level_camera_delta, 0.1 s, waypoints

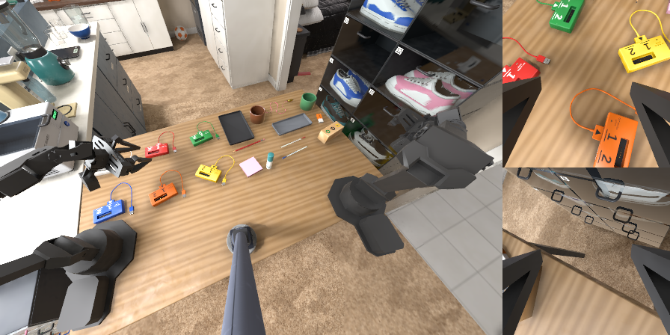R 574 503 479, 7 79 61, 72 38 -58, 66. L -361 461 328, 39 75 54, 76 7 -65, 66. Camera 653, 0 86 52, 100 0 0

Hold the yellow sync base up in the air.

R500500500500500500500 L512516503529536542500
